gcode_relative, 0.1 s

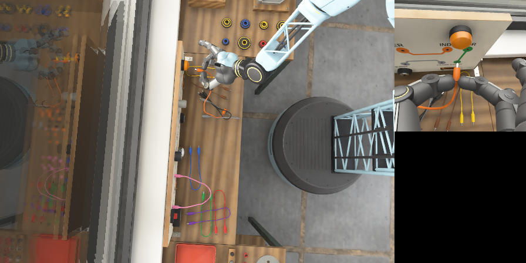R 772 -236 210, 68 -17 -72, -17 -98 8, 3, tips 0 -21 159, 30 95 176, 0 6 162, -30 95 176. Base. Camera 793 118 1467, 0 -9 -100, -100 -3 1

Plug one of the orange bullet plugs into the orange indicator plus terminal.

G91 G1 X9.9 Y4.8 Z-9.6 A-0.9 B1.7 C-0.1 S0.0
